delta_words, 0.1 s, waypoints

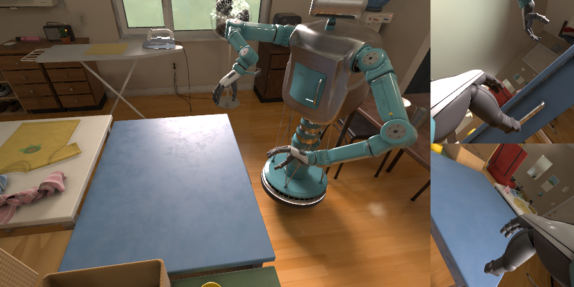R 52 522 976, -9 99 -5, -88 -11 -47, 76, tips 15 1 125, 21 92 126, 4 92 126. L 258 678 720, -87 47 -12, 47 88 6, 80, tips 15 1 124, 21 -94 126, 4 -94 125. Base. Camera 785, 0 63 78, 100 -1 0

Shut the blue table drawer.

R right 2 up 1 tipaway 0 close 1t500500500i500500500m500500500 L right 0 close 1t500500500i500500500m500500500 B500500500
